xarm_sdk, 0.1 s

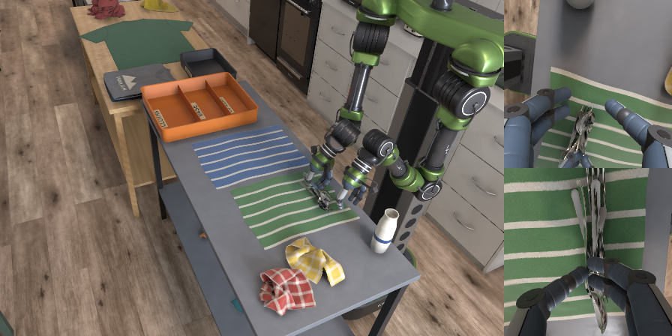R 423 61 67, 0 0 -100, -100 6 0, 0, tips 0 -8 144, 12 7 146, -12 6 146. L 397 204 105, 0 0 -100, 98 18 0, 40, tips 0 29 146, 12 -28 147, -12 -28 147. Base. Camera 1150 924 1083, -35 -67 -65, -90 42 5
right.set_servo_cartesian([422.6, 61.2, 67.0, -180.0, 0.0, -93.4])
right.set_gripper_position(0)
right.move_thumb(0.0, -8.4, 144.4)
right.move_index(11.5, 7.5, 145.7)
right.move_middle(-11.5, 6.3, 145.7)
left.set_servo_cartesian([396.8, 204.3, 104.7, 179.8, 0.0, 100.4])
left.set_gripper_position(267)
left.move_thumb(0.0, 29.1, 145.7)
left.move_index(11.5, -27.6, 146.6)
left.move_middle(-11.5, -27.8, 146.7)
base.move(0.0, 0.0, 0.0)

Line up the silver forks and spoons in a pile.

right.set_servo_cartesian([422.4, 60.9, 65.2, -178.5, 0.1, -93.4])
right.move_thumb(0.0, -2.7, 141.8)
right.move_index(11.5, 2.9, 143.8)
right.move_middle(-11.5, 1.1, 143.3)
left.set_gripper_position(266)
left.move_thumb(0.0, 28.4, 145.6)
left.move_index(11.5, -28.1, 146.5)
left.move_middle(-11.5, -27.9, 146.7)
